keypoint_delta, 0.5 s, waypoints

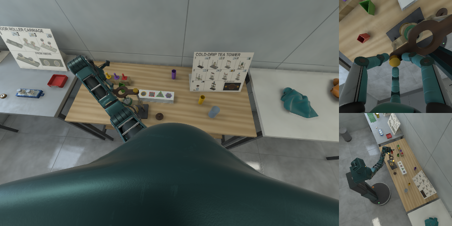R -363 589 428, 1 100 0, 43 0 -91, 35, tips 0 -26 152, 22 13 153, -22 13 152. Base. Camera 883, 0 90 43, 100 0 0

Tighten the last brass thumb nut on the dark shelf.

R501500502508500475488500525t500512497i485492495m514492495 B500500500
